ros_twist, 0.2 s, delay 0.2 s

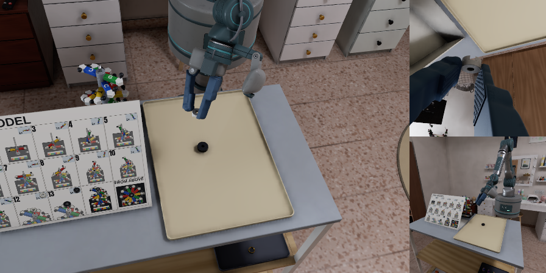R 594 -189 230, 52 -37 -77, 66 75 9, 22. Base. Camera 1182 -360 962, -57 19 -80, 21 97 8

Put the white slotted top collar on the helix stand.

twist: {linear: {x: -0.115, y: -0.146, z: 0.125}, angular: {x: 0.02, y: 0.02, z: 0.58}}
gripper: {position: 0.000}
cmd_vel: {linear: {x: 0.000, y: 0.000}, angular: {z: 0.00}}
